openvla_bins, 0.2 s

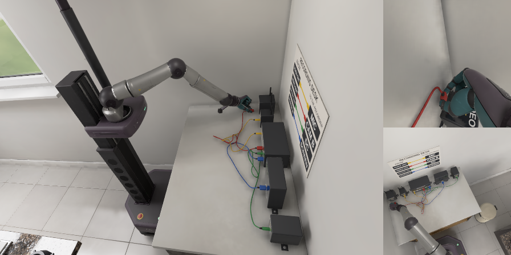R 375 -114 1348, 81 53 25, 19 -64 75, 7, tips 15 31 125, 15 62 126, 7 44 68, -9 41 61, -22 40 55. Base. Camera 911, -18 -71 -68

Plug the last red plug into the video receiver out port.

128 128 127 134 129 126 0 128 128 128 128 128 128 128 128 128 128 128 128 128 128 128 128 128 128
